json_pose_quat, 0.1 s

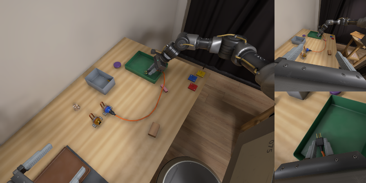R 667 -385 32, 45 41 -79, 67 -74 0, 24. L 539 253 362, 14 -93 -33, -99 -12 -8, 110. Base. Camera 325 172 788, 35 -42 -84, -81 -59 -5
{"right": {"position": [0.667, -0.385, 0.032], "rotation": [0.118, -0.883, -0.338, -0.302], "gripper": 0.024}, "left": {"position": [0.539, 0.253, 0.362], "rotation": [0.358, 0.593, -0.558, 0.457], "gripper": 0.110}, "base": [0.000, 0.000, 0.000]}

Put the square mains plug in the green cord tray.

{"right": {"position": [0.667, -0.385, 0.023], "rotation": [0.118, -0.883, -0.338, -0.303], "gripper": 0.000}, "left": {"position": [0.539, 0.253, 0.361]}}
